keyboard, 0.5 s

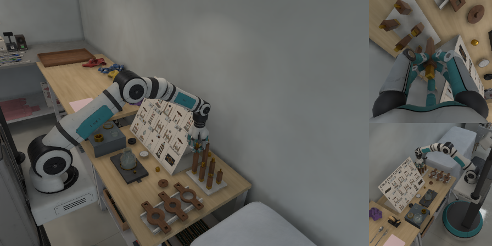R 116 820 1037, 0 100 0, -57 0 82, 17, tips 0 -18 145, 16 -5 145, 7 14 144, -7 14 144, -15 -5 145. Base. Camera 1012, 3 54 84, 100 -6 0

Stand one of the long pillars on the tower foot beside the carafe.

> a1 r13 s1 x15 thumb 0 1 -1 index -1 1 -2 middle 3 -2 0 ring -4 -2 0
